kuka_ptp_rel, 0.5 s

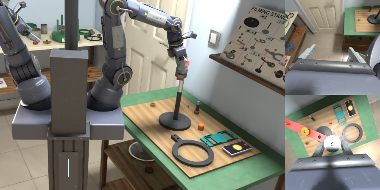R joints 61 -31 -10 120 -20 52 20, 90 -509 1153, 3 -35 -94, -100 -9 0, 55. L joints 7 -14 -8 121 32 54 76, 370 205 1193, 46 -61 -64, -87 -45 -20, 110. Torso joints 586. Base. Camera -1337 -54 1717, 88 -17 -44, -14 -98 10

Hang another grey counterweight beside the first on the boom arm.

R: PTP_REL {A1 0.07, A2 0.42, A3 -0.29, A4 1.05, A5 -0.18, A6 -1.43, A7 0.21}
R: GRIP(67.4)
